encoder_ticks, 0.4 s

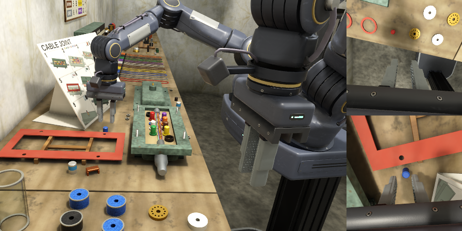R joints 13 65 40 72 -61 70 -33, 580 -121 56, -1 0 -100, 96 -27 -1, 26. L joints 13 13 -15 96 -16 63 -22, 392 435 216, -1 0 -100, 0 -100 0, 23. Torso joints 586. Base. Camera 601 729 427, -25 -89 -38, -97 24 9
2200,2789,2508,2872,1350,2847,1675,26,2201,2191,1876,3139,1863,2770,1801,23,586,0,0,2048

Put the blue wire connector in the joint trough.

2201,2799,2503,2865,1343,2838,1662,26,2201,2191,1876,3139,1863,2771,1801,23,586,0,0,2048
